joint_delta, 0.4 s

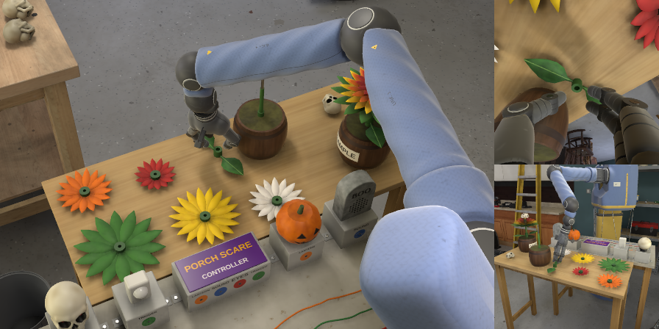R joints 93 54 -122 75 -66 -11 105, 816 -693 67, 5 -34 -94, 99 15 0, 36, tips 0 -30 176, 15 28 178, -15 28 178. Torso joints 828. Base. Camera 99 415 1499, 32 -57 -76, -86 -51 2

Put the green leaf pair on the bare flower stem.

R490500500491511500493493t500504500i500496500m500496500 B500500500
